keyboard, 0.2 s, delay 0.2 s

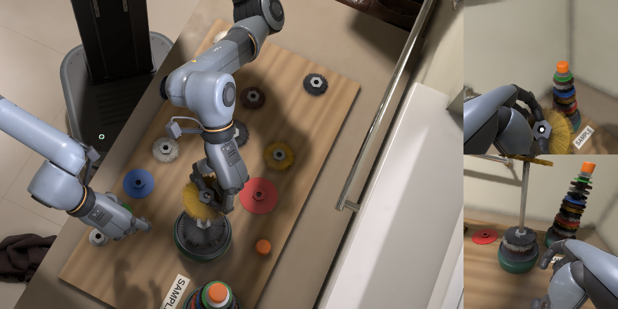R -128 1333 405, 24 92 33, 73 5 -68, 29, tips 17 15 108, 27 77 109, 6 44 75, -13 40 66. L 32 1172 391, -32 91 -25, -71 -6 70, 13, tips 17 -24 108, 25 -63 109, 6 -44 66, -13 -42 58. Base. Camera 1463, 6 92 38, 100 -7 0

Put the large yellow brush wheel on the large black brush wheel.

L> f42 x13
